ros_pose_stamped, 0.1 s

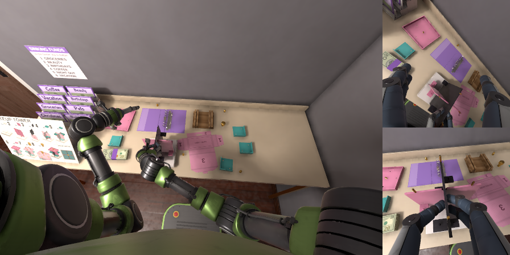R 438 222 199, 72 -9 -69, -7 -100 6, 0, tips 0 -8 144, 12 7 146, -12 7 146. L 518 358 340, 55 1 -83, 55 -76 35, 126, tips 0 75 145, 12 -74 147, -12 -74 147. Base. Camera 99 7 1006, 50 3 -87, 7 -100 0
right_pose: {position: {x: 0.4376, y: 0.2223, z: 0.1989}, orientation: {x: 0.919, y: -0.021, z: 0.392, w: 0.039}}
right_gripper: {position: 0.0000}
right_thumb: {thumb_x: 0.0000, thumb_y: -0.0079, thumb_z: 0.1443}
right_index: {index_x: 0.0115, index_y: 0.0067, index_z: 0.1462}
right_middle: {middle_x: -0.0115, middle_y: 0.0069, middle_z: 0.1461}
left_pose: {position: {x: 0.5182, y: 0.3579, z: 0.3401}, orientation: {x: 0.897, y: 0.333, z: 0.272, w: 0.096}}
left_gripper: {position: 0.1261}
left_thumb: {thumb_x: 0.0000, thumb_y: 0.0752, thumb_z: 0.1454}
left_index: {index_x: 0.0115, index_y: -0.0741, index_z: 0.1465}
left_middle: {middle_x: -0.0115, middle_y: -0.0741, middle_z: 0.1465}
base: {forward: 0.0000, left: 0.0000, turn_left: 0.000}

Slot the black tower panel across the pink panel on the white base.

right_pose: {position: {x: 0.4375, y: 0.2224, z: 0.1962}, orientation: {x: 0.919, y: -0.020, z: 0.392, w: 0.038}}
right_thumb: {thumb_x: 0.0000, thumb_y: 0.0132, thumb_z: 0.1333}
right_index: {index_x: 0.0115, index_y: -0.0143, index_z: 0.1346}
right_middle: {middle_x: -0.0115, middle_y: -0.0129, middle_z: 0.1352}
left_pose: {position: {x: 0.5182, y: 0.3578, z: 0.3401}, orientation: {x: 0.897, y: 0.333, z: 0.273, w: 0.096}}
base: {forward: 0.0001, left: -0.0001, turn_left: 0.000}
